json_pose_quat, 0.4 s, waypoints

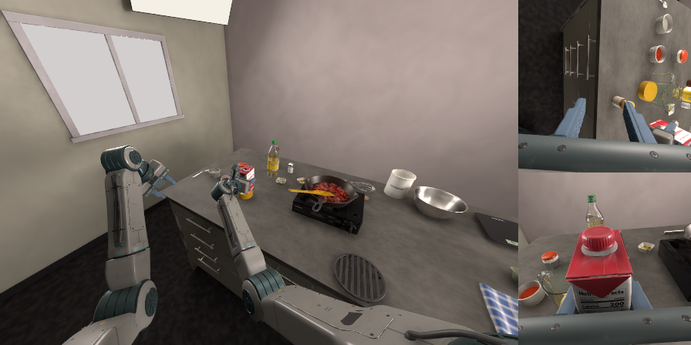R 841 -205 210, 68 -68 -27, -71 -70 -3, 45. L 758 134 282, 46 -28 -84, 51 -69 51, 50. Camera 143 -28 670, 82 -27 -51, -31 -95 0
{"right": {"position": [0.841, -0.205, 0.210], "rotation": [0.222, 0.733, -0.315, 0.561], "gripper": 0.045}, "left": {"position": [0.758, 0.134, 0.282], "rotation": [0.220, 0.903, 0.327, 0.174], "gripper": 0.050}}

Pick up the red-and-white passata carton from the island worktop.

{"right": {"position": [0.917, -0.114, 0.236], "rotation": [0.139, 0.751, -0.185, 0.619], "gripper": 0.039}, "left": {"position": [0.758, 0.134, 0.283], "gripper": 0.051}}
